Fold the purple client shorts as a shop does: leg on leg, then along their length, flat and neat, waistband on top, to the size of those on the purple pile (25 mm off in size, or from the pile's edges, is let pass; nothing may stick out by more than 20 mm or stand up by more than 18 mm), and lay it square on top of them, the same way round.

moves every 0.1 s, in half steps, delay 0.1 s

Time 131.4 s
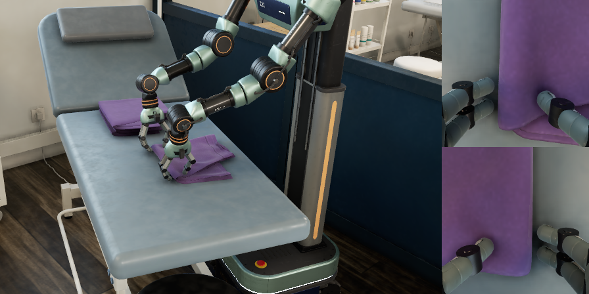C526 R452727708517596480410507456042t500470645i512529647m488529647e506639757 L475727657495596527591493540041t500530645i512472647m488471647e547638666

hold
R504502500 L502502502
hold
R504502500
L502502502
R504504500 Lm500499500
L502504502
Lt500501500
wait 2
Lm500498501
Rt500504500i500495500m500497501 L504502502t500496500i500504500m500502501
R506502502t500505500i500494499m500496500 L506502504i500505500m500504501
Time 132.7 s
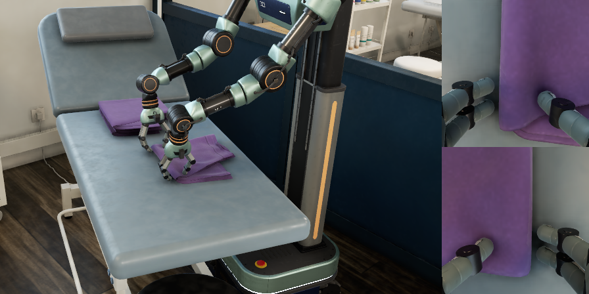C526 R452727708516597480410506456042t500470645i512529647m488528646e506638757 L475727657495596526591494540042t500530645i512472647m488472646e546638666

R508502502t500505500i500494499m500495500 Lt500495500i500505500
R508502502t500505500i500494500m500495500 L508502504t500495500i500505500m500505500
R506502502t500505500m500495500 L508502504t500495500i500505500m500505500
R506502502t500505500i500495500m500495500 L508502504t500495500i500505500m500505500
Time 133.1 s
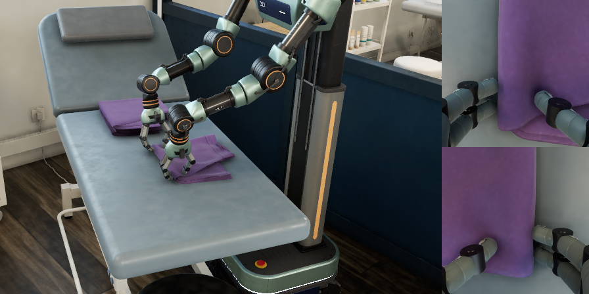C526 R453727708517596480410506456033t500474646i512523646m488525646e506639757 L475727657495596526591494540034t500527645i512477647m488475647e547638666

R508502502t500506500i500494500m500495500 L506502504t500495500i500505500m500505500
R508502502498500502500i500494500m500495500 L506502504498500502500t500495500i500505500m500505500
R508502504498500504500t500506500i500494500m500495500 L506502504t500495500i500505500m500505500
R510502504498500504500t500501499i500494499m500494499 L508500504498500504500t500495500i500505500m500505500
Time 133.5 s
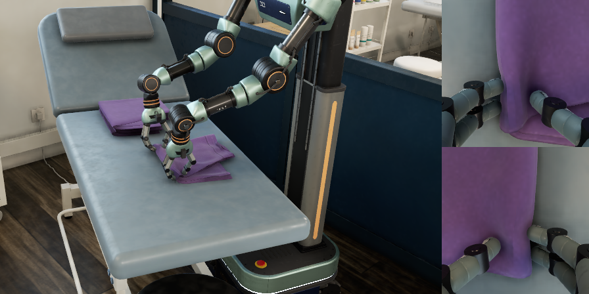C526 R454726708516596479410506456026t500477646i512519647m488521647e508640758 L476727658495596526591494540024t500523646i512482647m488480647e549639667

R510504504498500504500i500493499m500494499 L508502504498500506500t500494500i500506500m500505500
R510504504498500504500m500494499 Lt500494500i500506500m500506500
R508502504498500506500i500495500m500495500 L508504504498500504500t500499499i500507499m500507499
R508504504498500506500i500495500m500495500 L508504504498500504500i500508499m500507499
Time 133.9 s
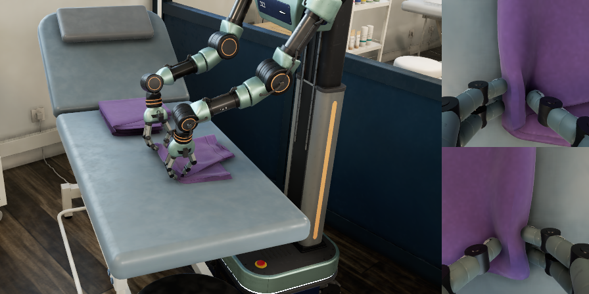C526 R455726709514597478410502456020t500478645i512513647m488517647e511642759 L477726658492597525591497540018t500519646i512485648m488483648e552641669

R508504504498500504500t500499500i500494500m500495500 L510504504498500506500i500508499m500508499
Ri500494500m500494500 L508502502i500508499
Ri500493499m500494499 Lt500499500i500508499m500507499
Ri500492499m500494500 L504504500t500499500i500508499m500508499
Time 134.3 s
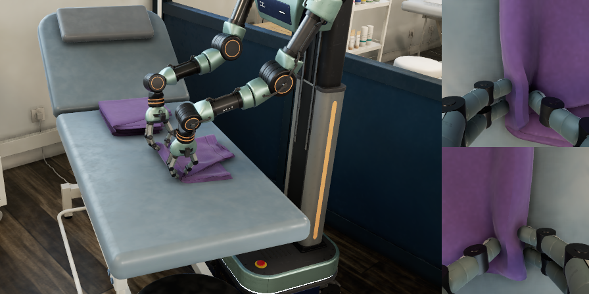C526 R455726709511597476410499456017t500477645i512509648m488514647e514643760 L478726659489596524591500541015t500521645i512490648m488488648e555643670

R504504502t500499501i500492499m500494500 Lt500499500i500508499
Rm500493500 Li500503499m500508499
Rm500492499 Lm500509498
Rm500492499 Lt500498499i500502498m500506498
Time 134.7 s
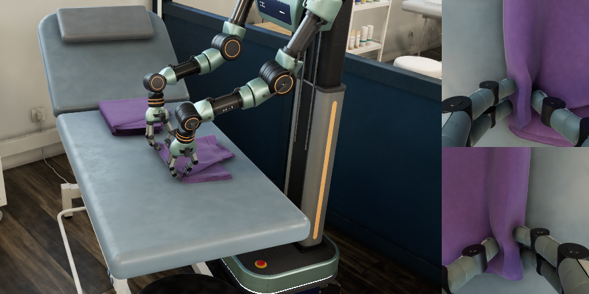C526 R455726709511597476410499456015t500475646i512505648m488510648e514643760 L478726659489596524591501541014t500523646i512493649m488491648e554642670

Rm500496498 Lt500486495i500514494m500512494
R506504504t500514496i500487494m500487494 L506504500t500474489i500523489m500520489
Rt500526489i500478488m500479488 Lt500467483i500528484m500526484
Rt500534483i500472483m500473484 Li500525486m500523486
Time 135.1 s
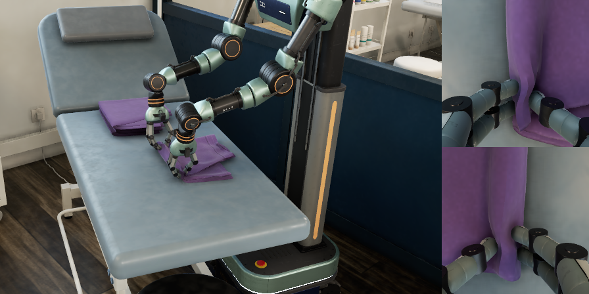C526 R455726709511597476410499456013t500475646i512503648m488507648e514643760 L478726659489596524591501541005t500519645i512497646m488496646e555642670

Rt500530485i500475484 Lm500522487
Rm500477487
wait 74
R502494502502502500500 L506496498498498498500
R502486502502504500500 L506488498498496498500
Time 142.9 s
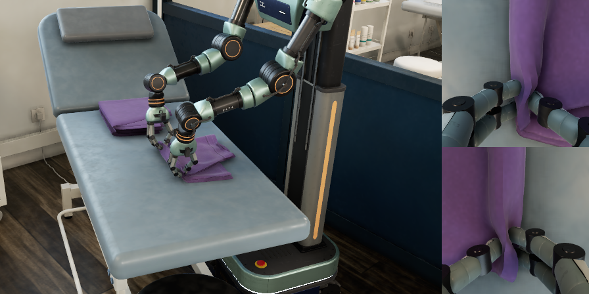C526 R456726709511596476410499456004t500481644i512500646m488503646e514643760 L478726659489596524591500541003t500518645i512498646m488498645e555643671

R502478502 L506482498i500523486
R502474502 L504478498
R500472502 L504474498498500500500
R500470502 L502470498
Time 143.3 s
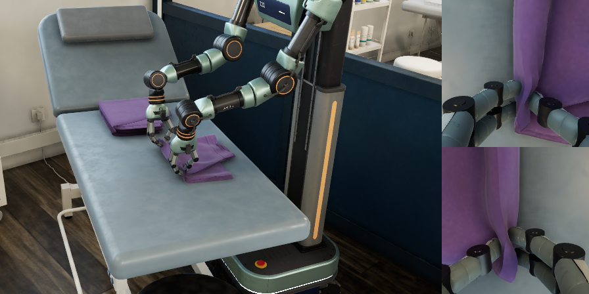C526 R456723709511597477409500458004t500481644i512500646m488502646e516644760 L478723659489597523591500542003t500518644i512499646m488498645e556643672

R500468502 L502468500
R500466502 L502466498
R498464500 L502464498
R498462500 L502462498
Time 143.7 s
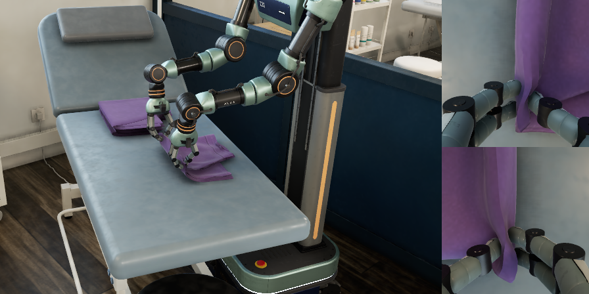C526 R456717709511597477409500458004t500481644i512500646m488502646e518644760 L478717659489597523591500542003t500518644i512499646m488498645e558644673

R500460502 L502460500
R500460502 L502460500
R500472502 L502472500
hold
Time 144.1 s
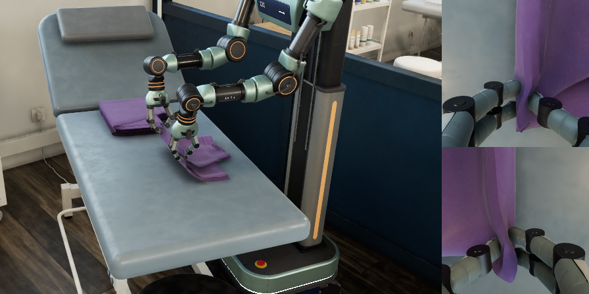C526 R455710709511597477409500458004t500481644i512500646m488502646e519645760 L478710659489597523590500543003t500518644i512499646m488498645e559644675

hold
hold
hold
hold
R498478502 L498478498502500500500
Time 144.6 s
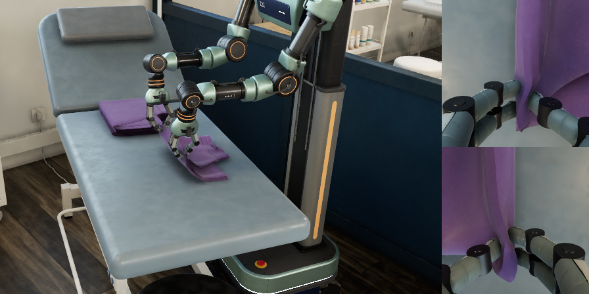C526 R455708709511597477409500458004t500481644i512500646m488502646e519645760 L478708659489597523591500543003t500518644i512499646m488498645e559644675

R494460500500498498500 L496460498
R492450498 L494448496502502500500
R492452500500500498500 L494452496502502498500
R492452500502500498500 L494452496
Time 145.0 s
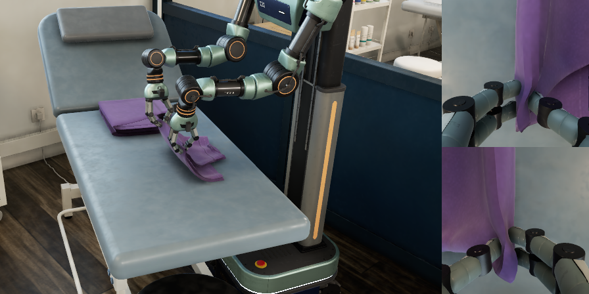C526 R454702709512597477410501457004t500481644i512500646m488502646e518644759 L478702658490597524591499542003t500518644i512499646m488498645e558644675

R492448498 L494450496500500498500
R492448496502498498500 L494448496
R490448498i500476485 L492448494500502498500
R488446498500500498500 L492446494500502498500
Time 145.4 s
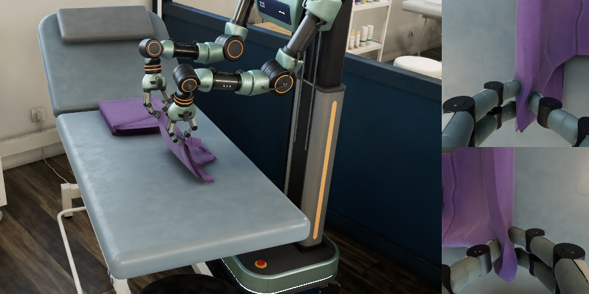C526 R453693708513597478410502457004t500481644i512500646m488502646e516643757 L476693658491596525591498542003t500518644i512499646m488498645e555643674

R490448498500500498500 L492448494
R494464498 L496466496500500498500
L498484498
R500496502
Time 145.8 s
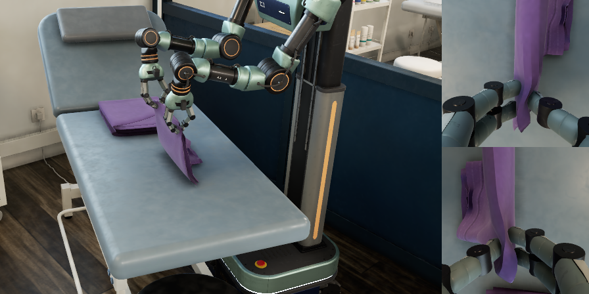C526 R451684707514596478410503457004t500481644i512500646m488502646e513641756 L474684657492597525591497541003t500518644i512499646m488498645e552641673

hold
hold
R500494502 L502494500
R500482502e494484500 L502484500e498484496
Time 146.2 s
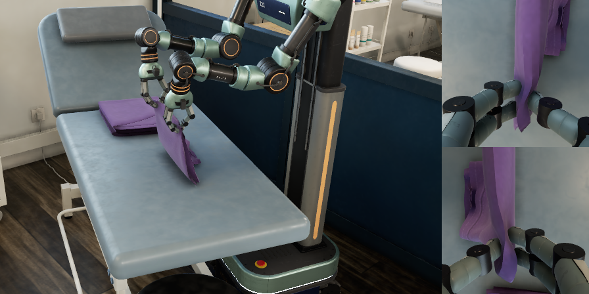C526 R451684707514596478410503457004t500481644i512500646m488502646e513641756 L474684657493597525591496541003t500518644i512499646m488498645e551641673

R500466502e494466500 L502466500e498466496
R500450502e494452500 L502450500e496454496
R500444502e494452498 L502444500e496452496
R500444502e492452498 L502444500e496454496
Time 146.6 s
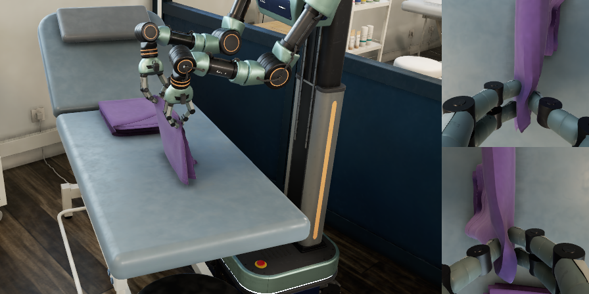C526 R451678707514596478410503457004t500481644i512500646m488502646e513636756 L474678657493597525591496541003t500518644i512499646m488498645e551636673

R500452502e494454500 L502452498e496454496
R500464502e496454502 L502464498e500454496
hold
L502494500
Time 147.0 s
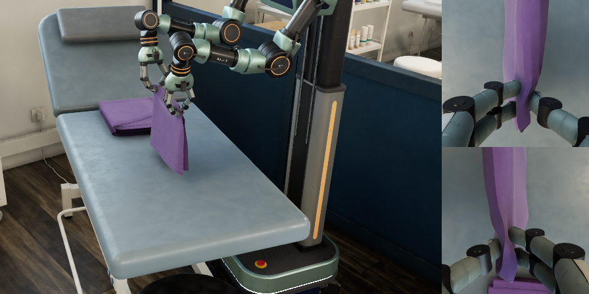C526 R451669707514596478410503457004t500481644i512500646m488502646e513627755 L474669657492597525591496541003t500518644i512499646m488498645e551627673

L502500500
hold
hold
hold
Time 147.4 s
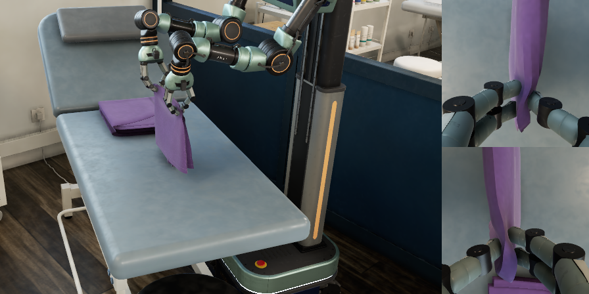C526 R451669707514596478410503457004t500481644i512500646m488502646e513626756 L474669657493597525591496541003t500518644i512499646m488498645e551626673

hold
hold
hold
hold
